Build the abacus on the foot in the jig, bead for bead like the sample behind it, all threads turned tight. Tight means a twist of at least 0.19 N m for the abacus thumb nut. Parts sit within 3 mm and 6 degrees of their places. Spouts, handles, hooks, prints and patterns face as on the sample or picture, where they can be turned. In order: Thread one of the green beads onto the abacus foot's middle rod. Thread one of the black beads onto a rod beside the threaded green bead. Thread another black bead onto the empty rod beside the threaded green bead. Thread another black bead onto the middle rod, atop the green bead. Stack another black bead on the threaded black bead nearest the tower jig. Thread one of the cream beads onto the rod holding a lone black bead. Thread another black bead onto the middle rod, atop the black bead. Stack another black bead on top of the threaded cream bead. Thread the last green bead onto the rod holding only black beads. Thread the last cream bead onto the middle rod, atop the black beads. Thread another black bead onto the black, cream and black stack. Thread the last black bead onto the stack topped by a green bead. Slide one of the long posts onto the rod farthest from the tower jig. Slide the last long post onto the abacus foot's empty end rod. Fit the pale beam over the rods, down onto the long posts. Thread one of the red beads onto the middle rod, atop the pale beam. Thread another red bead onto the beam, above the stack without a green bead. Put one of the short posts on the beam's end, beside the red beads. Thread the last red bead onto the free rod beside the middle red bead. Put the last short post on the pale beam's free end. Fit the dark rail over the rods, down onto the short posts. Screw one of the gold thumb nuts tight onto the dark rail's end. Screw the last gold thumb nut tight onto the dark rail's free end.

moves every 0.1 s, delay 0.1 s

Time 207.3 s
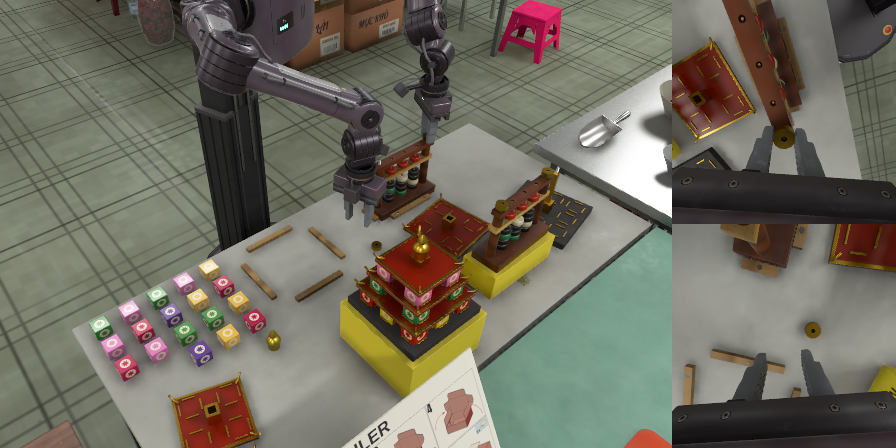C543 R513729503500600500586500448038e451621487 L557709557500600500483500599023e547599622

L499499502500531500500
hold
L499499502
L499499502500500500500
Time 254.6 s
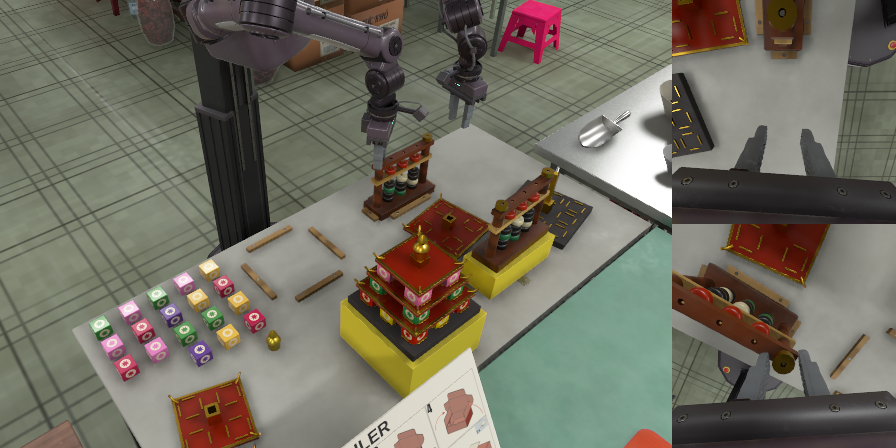C543 R525709533500600500484500401032e469602501 L579709576500600500445500583038e556605640

R499499501500447500500
R499500501500447500500e502503500
R499499501500447500500
R499499500500447500500e502499502
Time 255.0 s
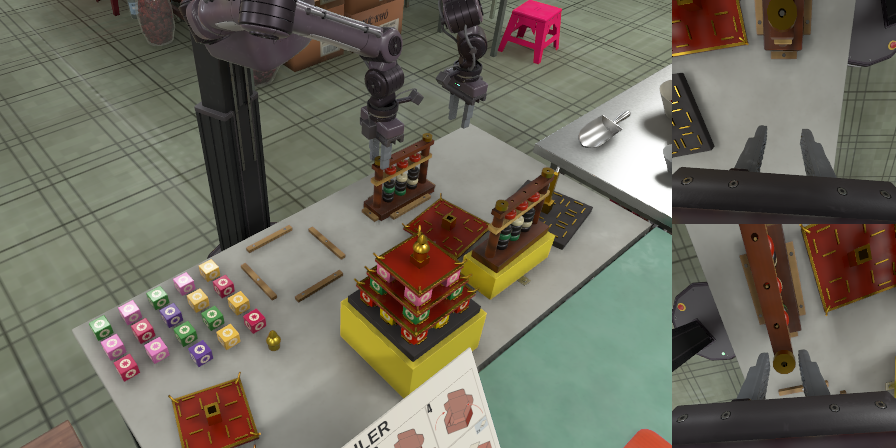C543 R525709533500600500560500420032e469602501 L579709576500600500445500583038e556605640

R499499500500447500500e502502500
R499500501500451500500
R499500501500469500500
R499499501
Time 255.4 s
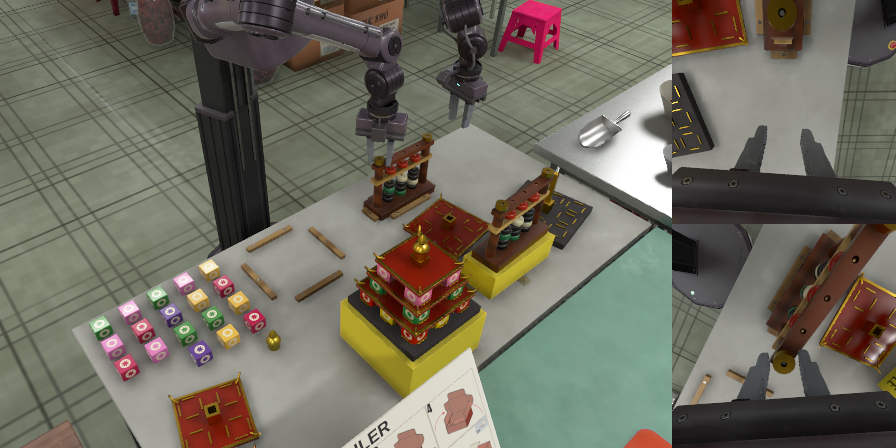C543 R525709533500600500599500485032e469602501 L579709576500600500445500583038e556605640

hold
hold
R499499500500500500468
hold
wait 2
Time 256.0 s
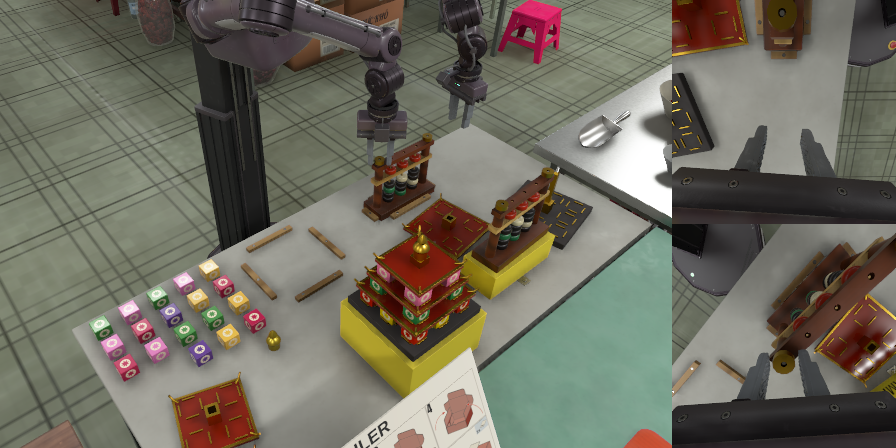C543 R525709533500600500600500495032e469601501 L579709576500600500445500583038e556605640

hold
hold
hold
hold
R499500501500523500500
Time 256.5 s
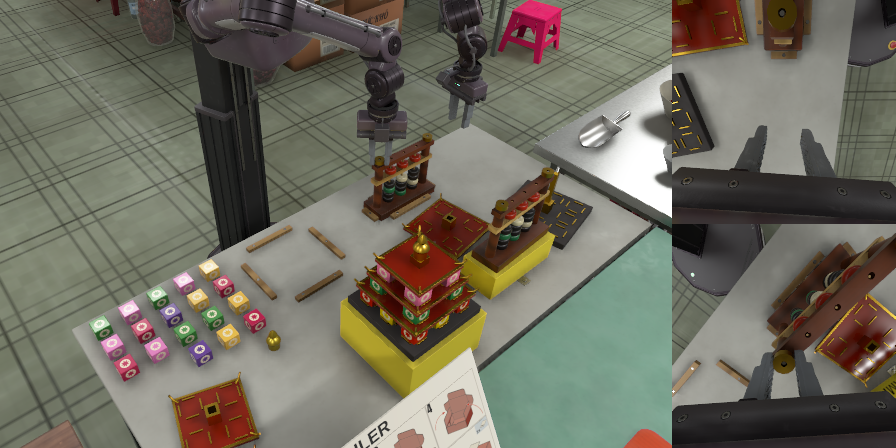C543 R525709533500600500600500495023e469601501 L579709576500600500445500583038e556605640

R499500501500545500500
R499500501500552500500
R499500501500553500500
R499500501500553500500
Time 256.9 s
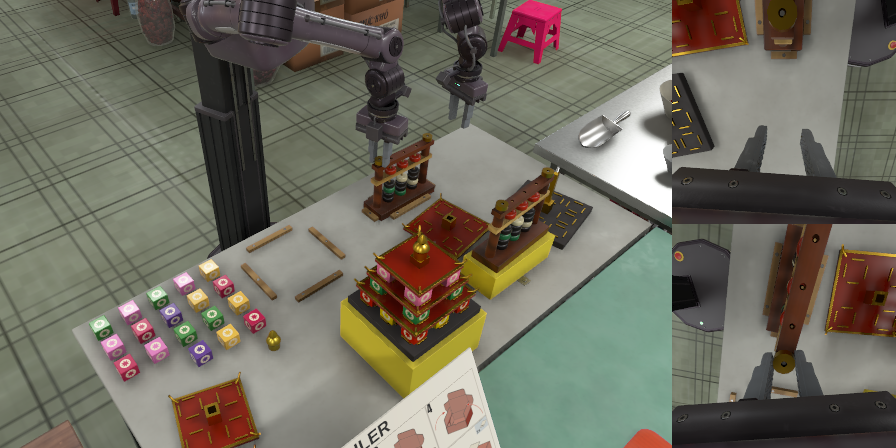C543 R525709533500600500584500445023e468605499 L579709576500600500445500583038e556605640

R499500501500553500500e501511497
R499500501500553500500
R499500501500554500500
R499500501500553500500
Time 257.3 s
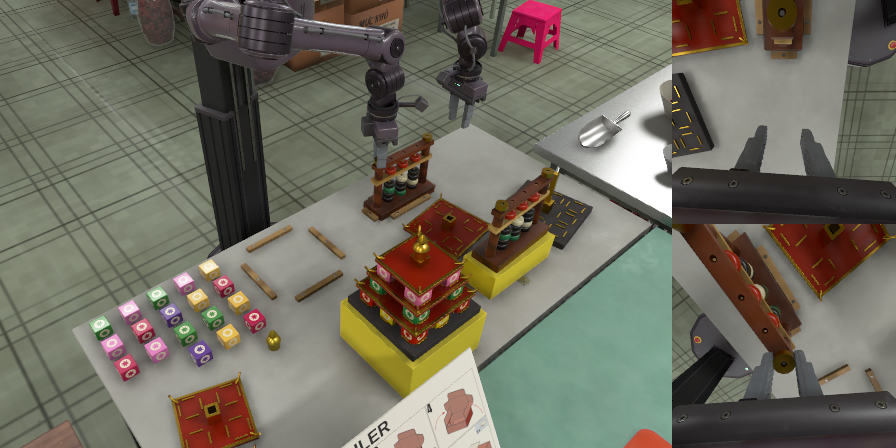C543 R525709533500600500519500402023e468610497 L579709576500600500445500583038e556605640

R499500501500553500500e501509498
R499500501500553500500e502502501
R499500501500553500500e502498502
R499500501499553500500
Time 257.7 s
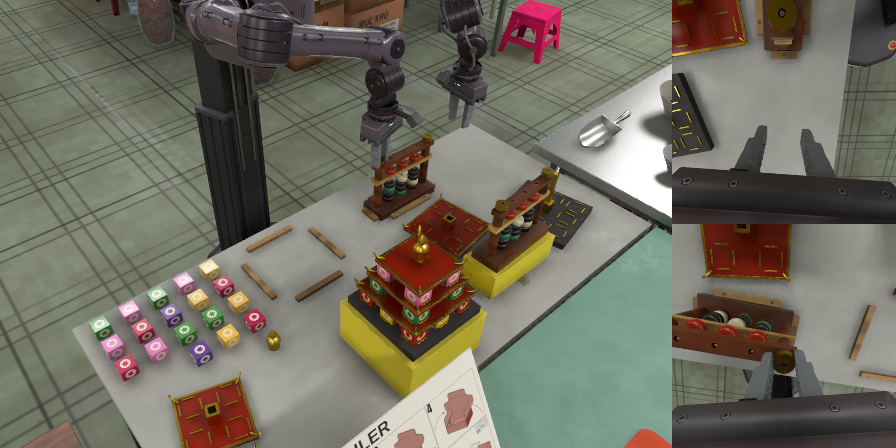C543 R525709533500600500442500419023e467613496 L579709576500600500445500583038e556605640

R499500501499554500500e503501501
R499500501500553500500e502500501
R499500501500553500500
R499500501500554500500e502501501
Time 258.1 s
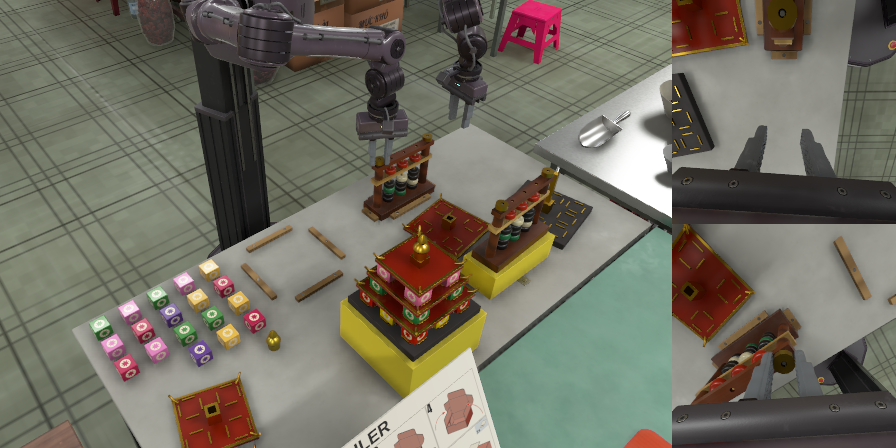C543 R525709533500600500401500485023e467613496 L579709576500600500445500583038e556605640

R499500501500553500500e503499502
R499500501500553500500e502501501
R499500501500554500500e503500502
R499500501500553500500
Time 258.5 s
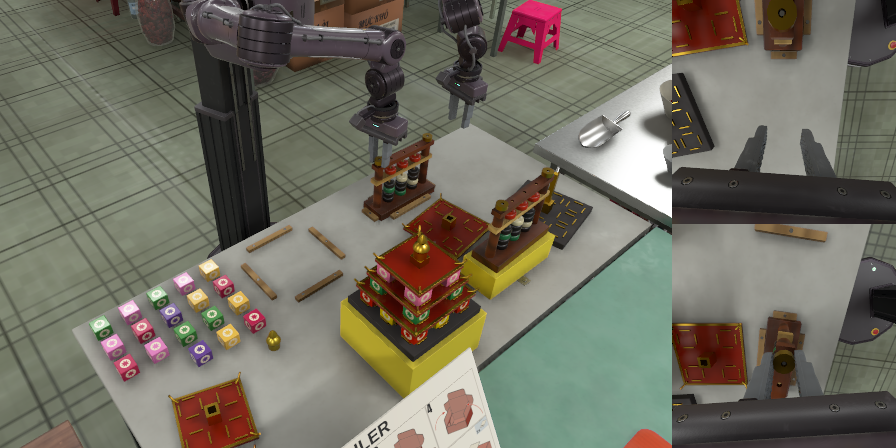C543 R525709533500600500428500569023e467613496 L579709576500600500445500583038e556605640

R499500501500553500500e502501501
R499500501500553500500e503497503
R499500501499553500500
R499500501499553500500
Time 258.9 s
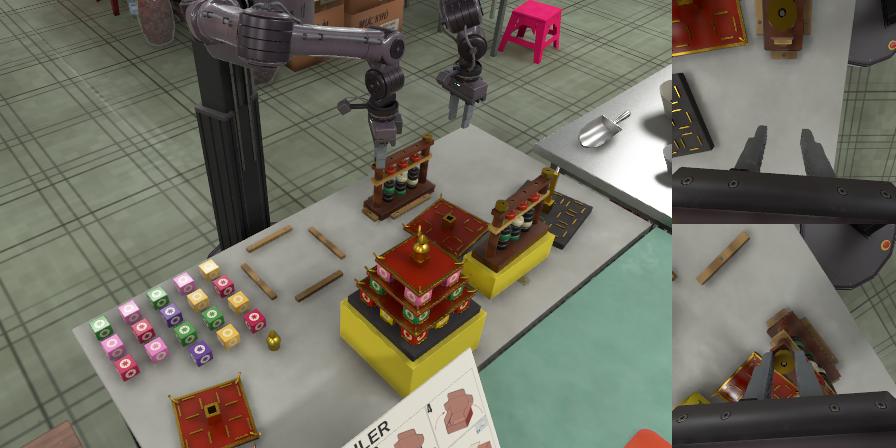C543 R525709533500600500500500600023e467613496 L579709576500600500445500583038e556605640

R499500501500550500500e501509498
R499500501500531500500
R499500501500511500500
hold
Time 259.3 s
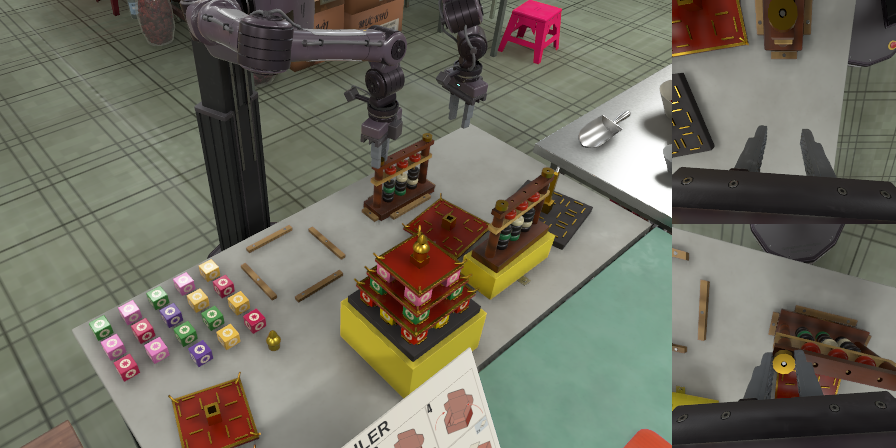C543 R525709533500600500554500584023e467616495 L579709576500600500445500583038e556605640

hold
R499500501500500500510
R499500501500500500509
hold
hold
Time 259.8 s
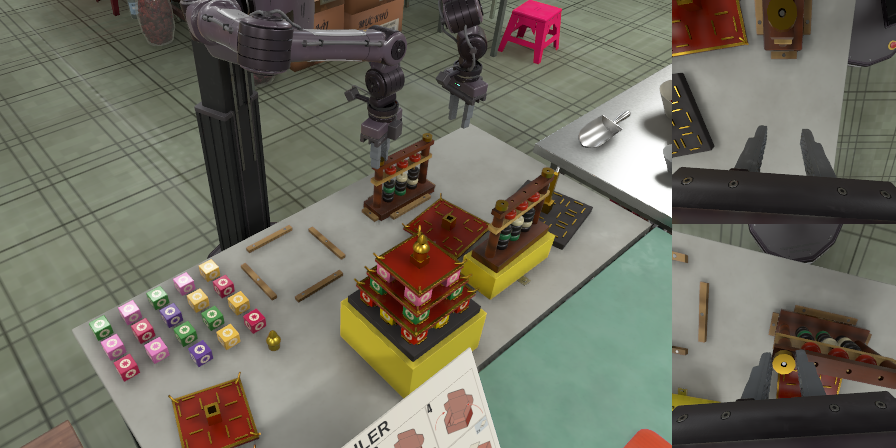C543 R525710533499600500555500583033e467616495 L579709576500600500445500583038e556605640

hold
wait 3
R499499501500477499500
R499499500500454500500
R499499500500446500500e503488505
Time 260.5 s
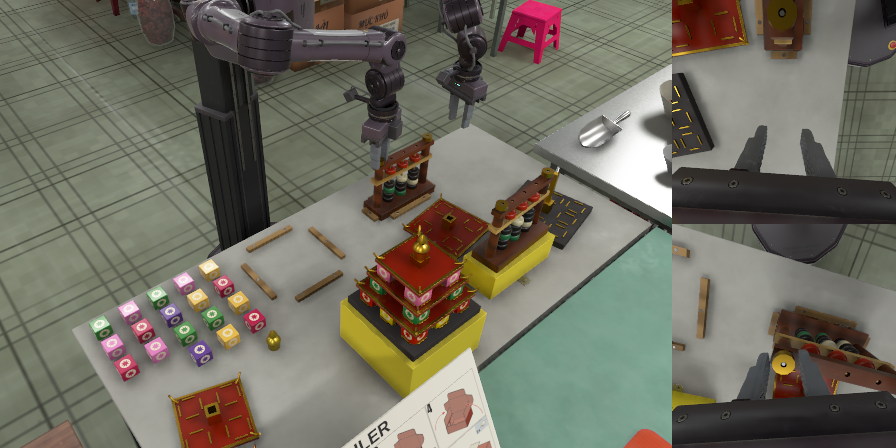C543 R525710533500600500543500590032e467616495 L579709576500600500445500583038e556605640

R499499501500446500500
R499499501500446500500
R499499501500446500500
R499500500500446500500e504489506
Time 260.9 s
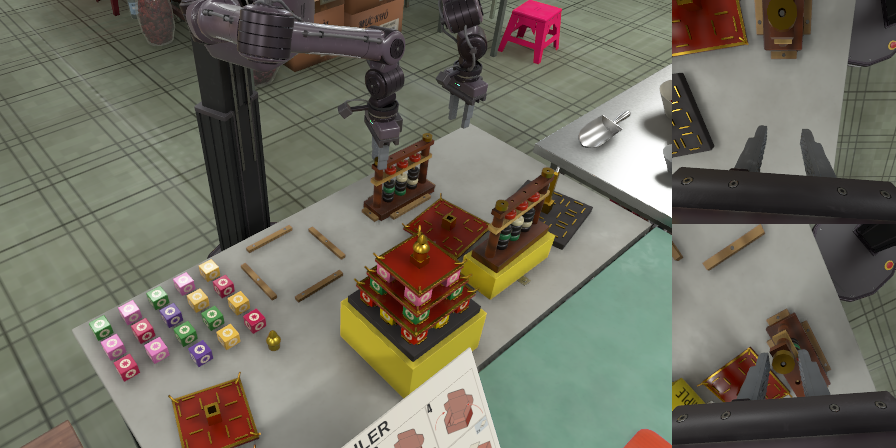C543 R525709533500600500473500596032e467611496 L579709576500600500445500583038e556605640

R499499500500446500500
R500499501500445500500
R499499501500445500500e504489507
R499499501500446499500
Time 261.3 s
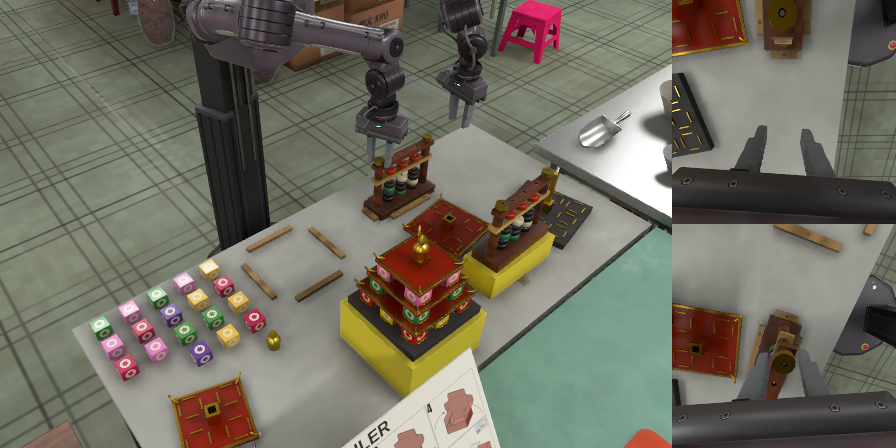C543 R525709533499600500407499536032e468607499 L579709576500600500445500583038e556605640

R499499500500446499500
R499500500500446500500e503498503
R499500501500446500500
R499499501500446500500e503502501
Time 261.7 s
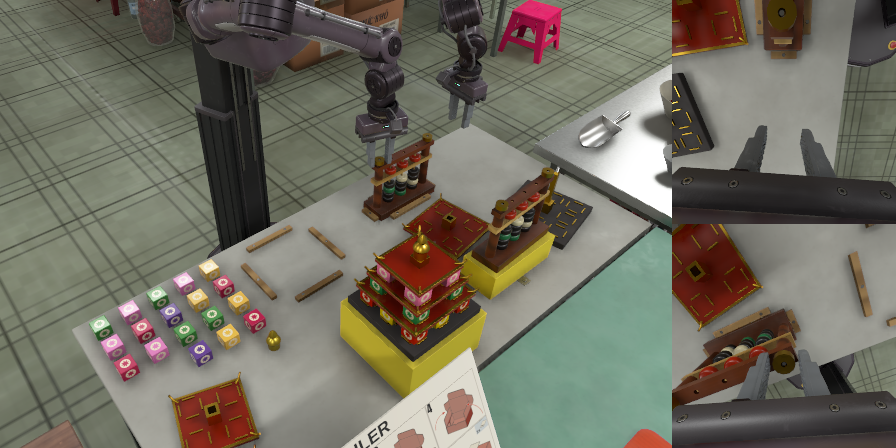C543 R525710532500600500410500457032e469603501 L579709576500600500445500583038e556605640

R499499501500446500500
R499499501500446500500e502503500
R499499501500445500500
R499500500500445500500e502503500
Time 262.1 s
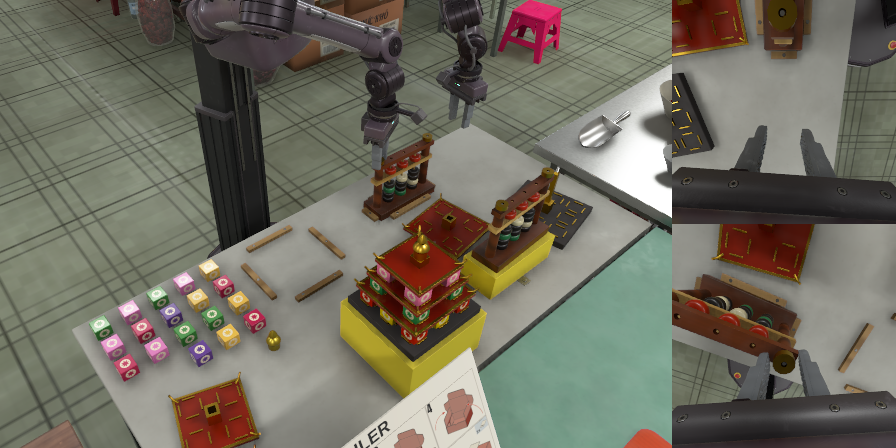C543 R525709533500600500470500405032e469602501 L579709576500600500445500583038e556605640

R499499501500446500500
R499499501500446500500e502502500
R499499501500446500500e501503499
R499500500500446500500
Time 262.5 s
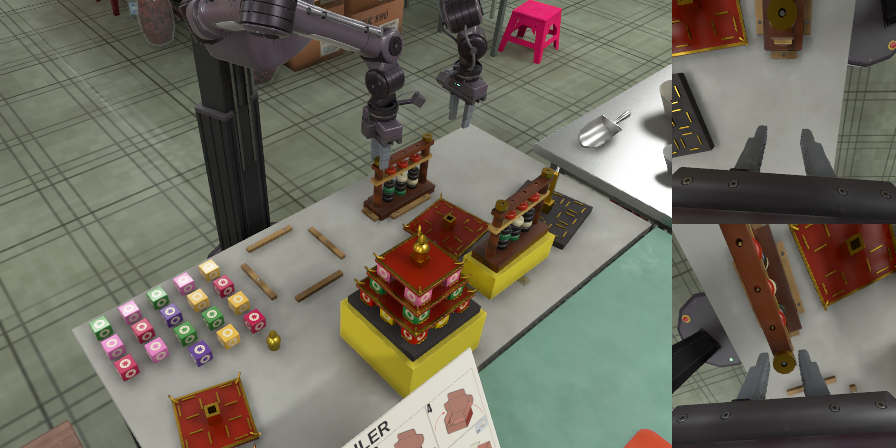C543 R525709533500600500541500409032e469602501 L579709576500600500445500583038e556605640

R499500500500446500500e502501501
R499499501500445500500
R499499501500446500500e502503500
R499499501500446500500
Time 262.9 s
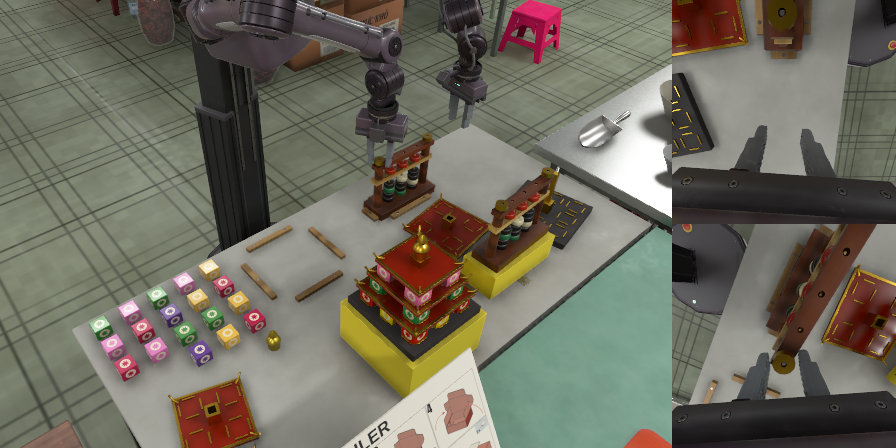C543 R525710533500600500598500478032e469602501 L579709576500600500445500583038e556605640

R499500500500450500500
R499499501500468500500
R499499501
hold
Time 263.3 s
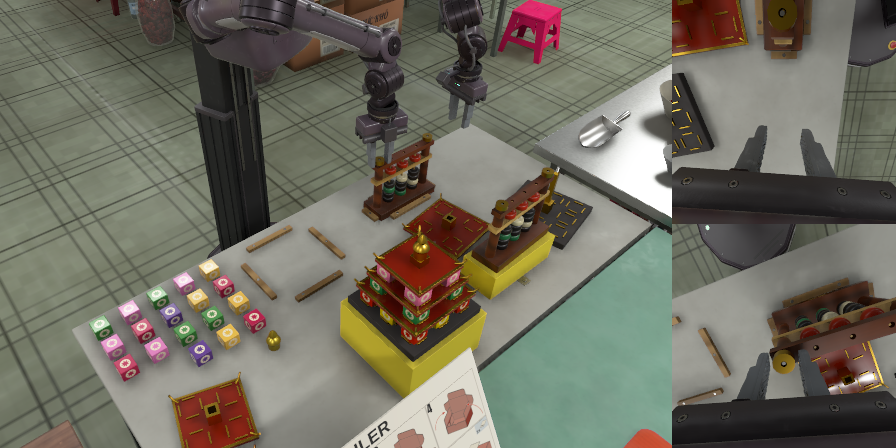C543 R525710533500600500590500544032e469600502 L579709576500600500445500583038e556605640

R499499500500500500500
hold
hold
R499500501500500500468
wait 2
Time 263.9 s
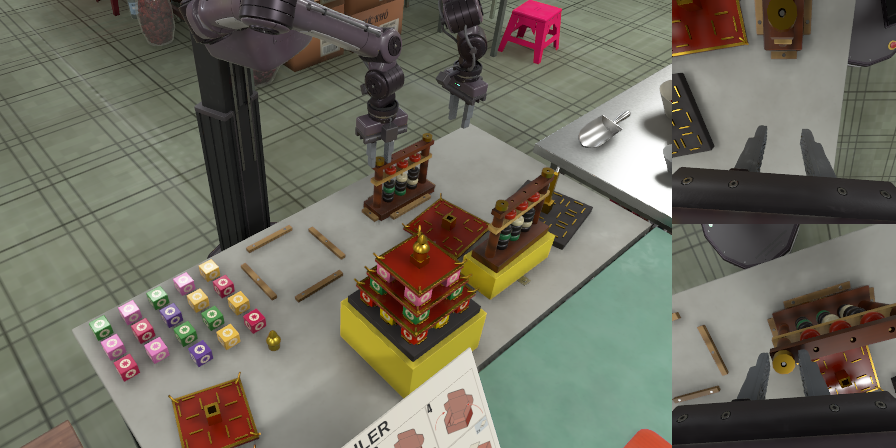C543 R525710533500600500589500546032e469600502 L579709576500600500445500583038e556605640

R499499500
hold
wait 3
R499499501500523500500
R499499501500545500500
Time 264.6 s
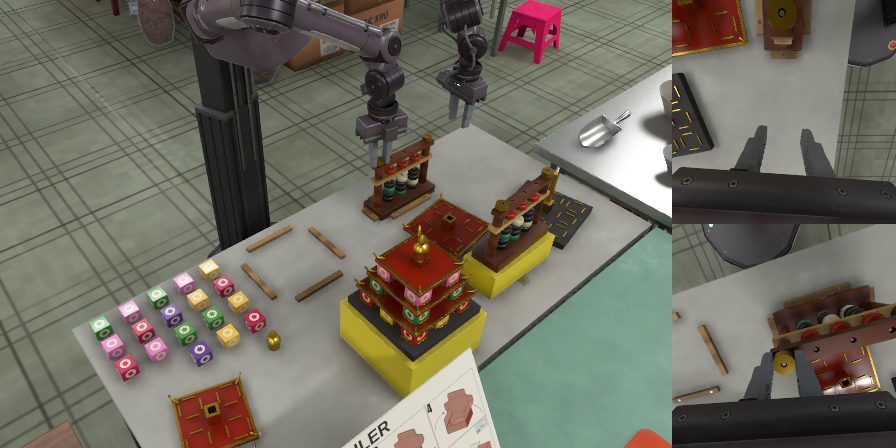C543 R525710533500600500589500546023e469600502 L579709576500600500445500583038e556605640

R499499501500552500500
R499499500500553500500
R499499501500553500500
R499499501500553500500
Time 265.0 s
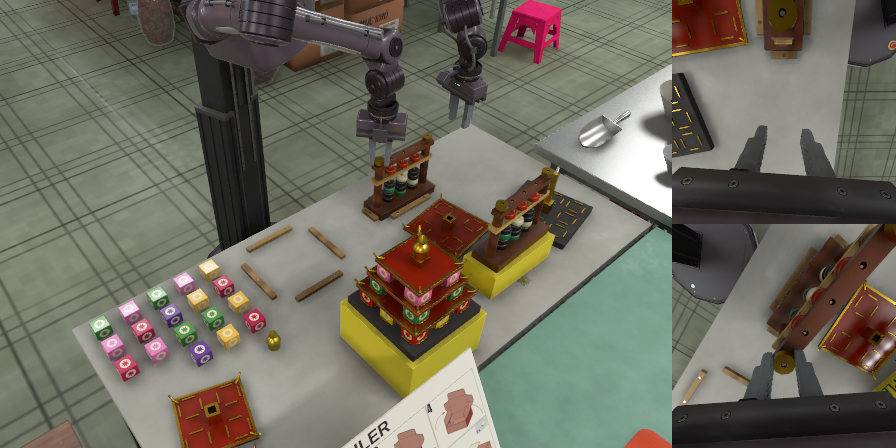C543 R525710533500600500597500474023e468606499 L579709576500600500445500583038e556605640

R499499501500553500500e500508497
R499499500500553500500
R499499501499553500500
R499499501499553500500
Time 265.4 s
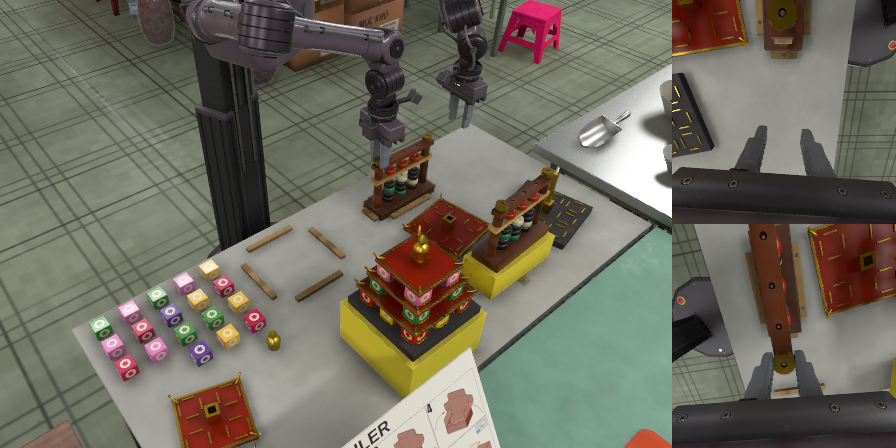C543 R525710533500600500548500413023e468610497 L579709576500600500445500583038e556605640

R499499501500553499500
R499499501500553499500e501503500
R499499501500553500500e502496502
R499499501500553500500
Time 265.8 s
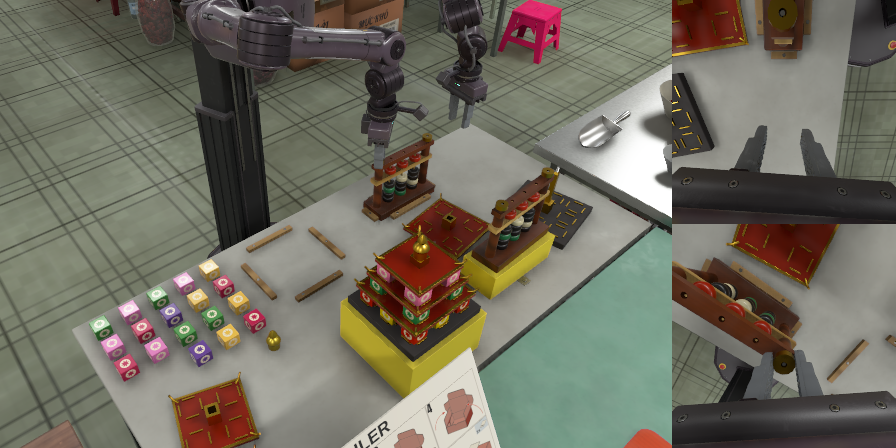C543 R525710533500600500470500404023e467614496 L579709576500600500445500583038e556605640

R499499501500553500500e503500502
R499499501500553500500
R499499501500553500500e502505500
R499499501500554500500e502497502
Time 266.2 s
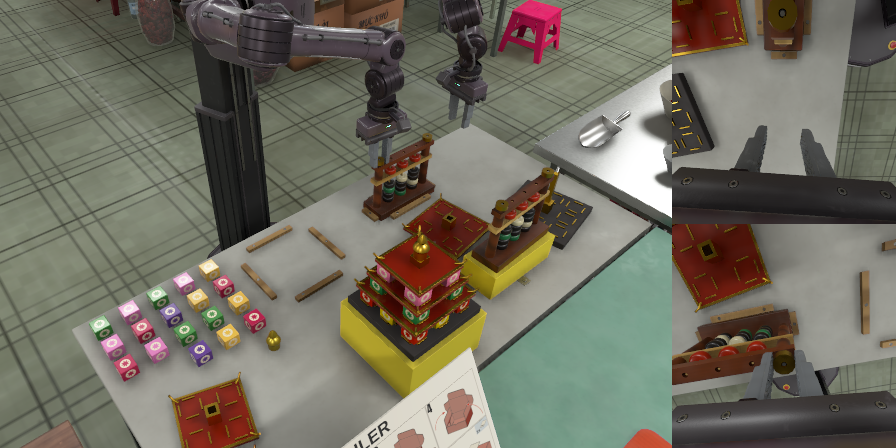C543 R525710533500600500411500455023e467614496 L579709576500600500445500583038e556605640

R499499501500553500500
R499499501500553500500e502502501
R499499501500553500500e503499502
R500499501500553500500
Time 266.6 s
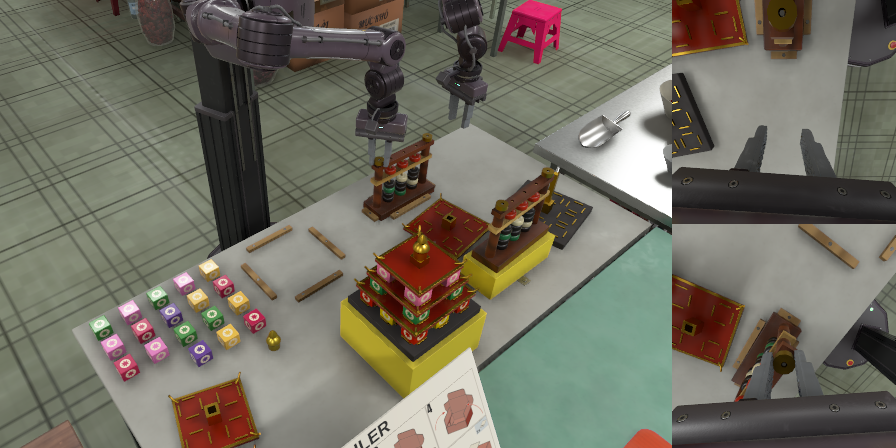C543 R525710532500600500406500533023e467614495 L579709576500600500445500583038e556605640

R500499501500553500500e503500502
R499499501500553500500e503497503
R499499501500554500500
R500499501500550500500e502500501
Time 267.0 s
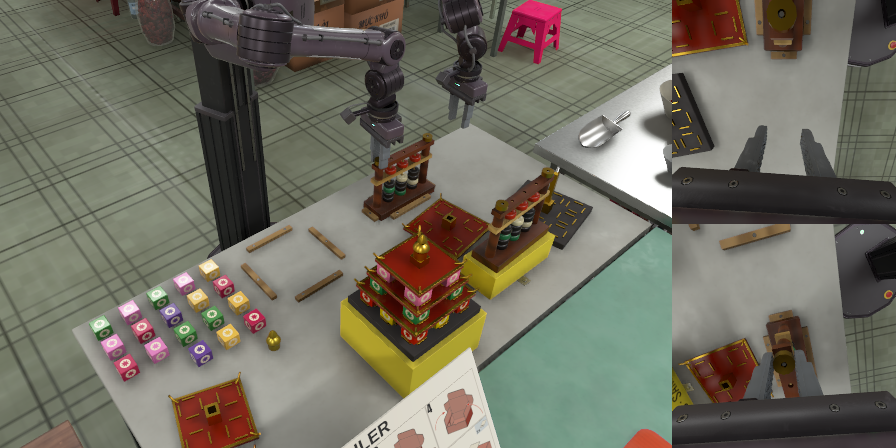C543 R525710533500600500449500586023e467613496 L579709576500600500445500583038e556605640

R499499500500531500500
R498499500499512500500e503496503
hold
hold
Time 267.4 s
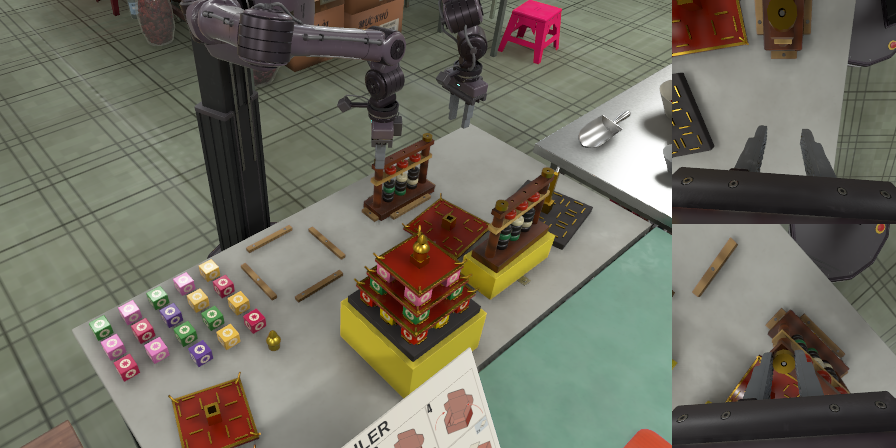C543 R525710533500600500505500600024e467613496 L579709576500600500445500583038e556605640

hold
hold
R499499501500500500510
R499499501500500500508
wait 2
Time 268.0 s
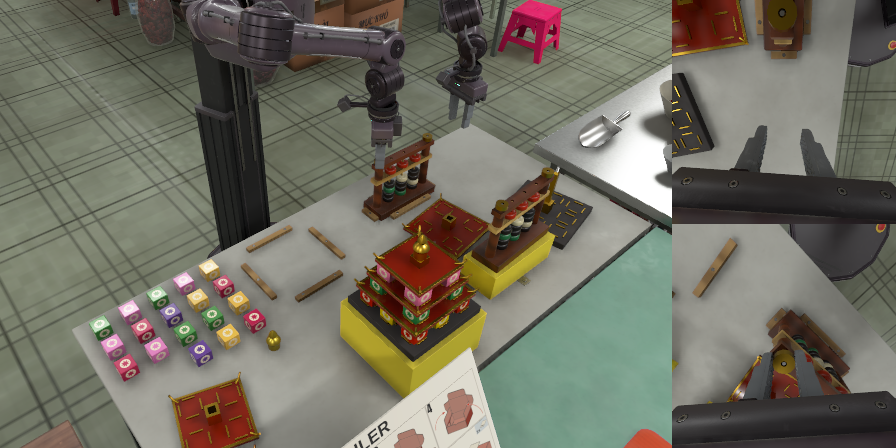C543 R525710533500600500505500600026e468612496 L579709576500600500445500583038e556605640

hold
hold
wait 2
R499490500500500500528
R497480500
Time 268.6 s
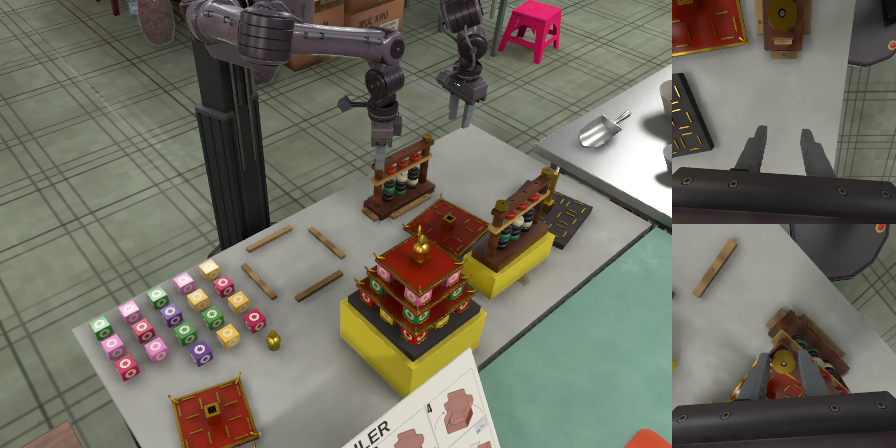C543 R525710533500600500505500600032e468612496 L579709576500600500445500583038e556605640

R490474498e489484499
R481473497e481478497
R469475494e471481493
R460480491e463490488
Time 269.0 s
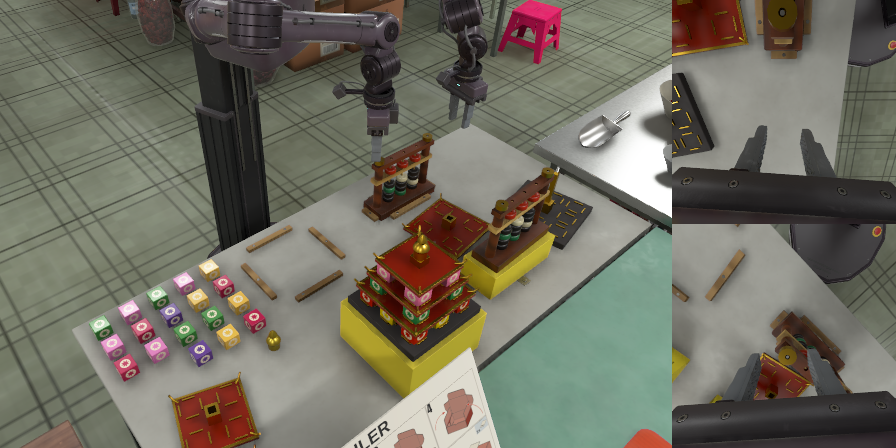C543 R522700532500600500505500600060e462606495 L579709576500600500445500583038e556605640

R456486489e459492489
R455490489e458492492
R459494491e461499493
R465496493e466506493
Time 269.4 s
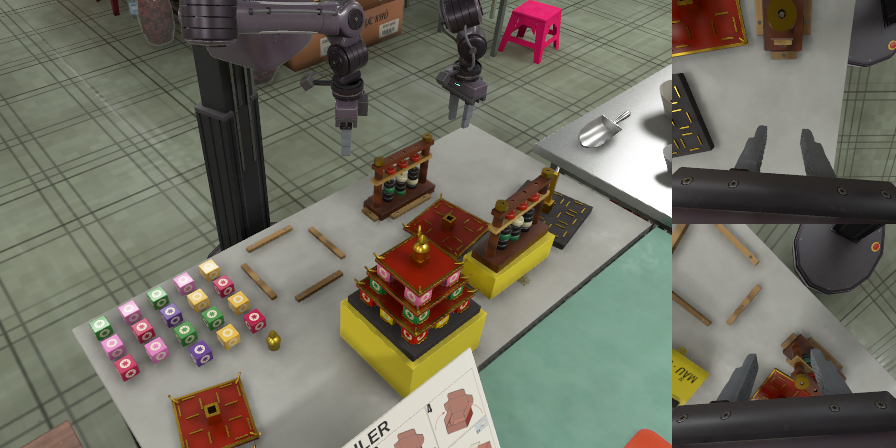C543 R506693528500600500505500600060e443601491 L579709576500600500445500583038e556605640

R474498495e475507495
R482499496
R491500499
hold
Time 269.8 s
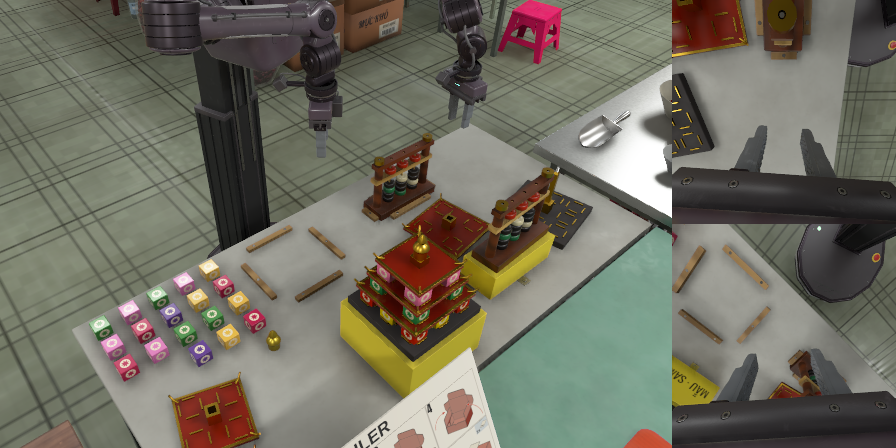C543 R491692524500600500505500600060e430604488 L579709576500600500445500583038e556605640

R499499501
hold
hold
hold
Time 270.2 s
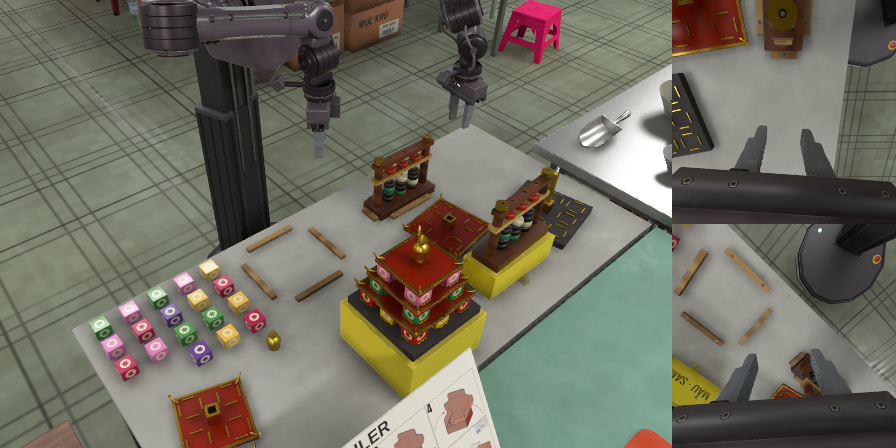C543 R491692524500600500505500600060e429604488 L579709576500600500445500583038e556605640

hold
hold
hold
hold
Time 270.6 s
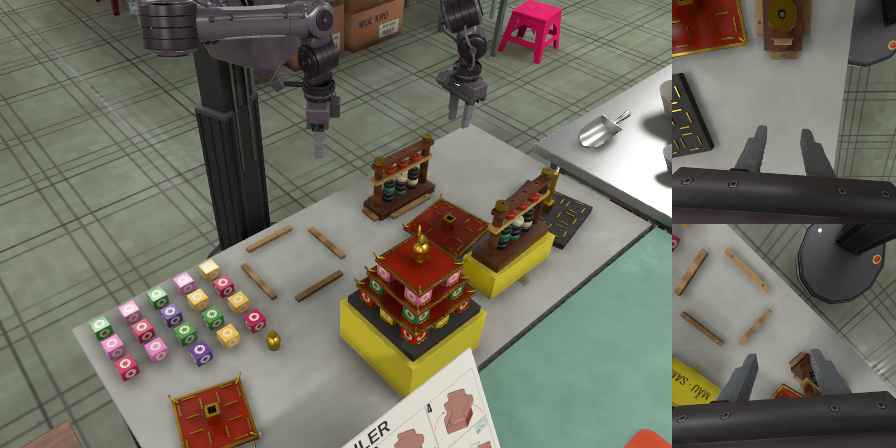C543 R491692524500600500505500600060e429604488 L579709576500600500445500583038e556605640

hold
hold
hold
hold
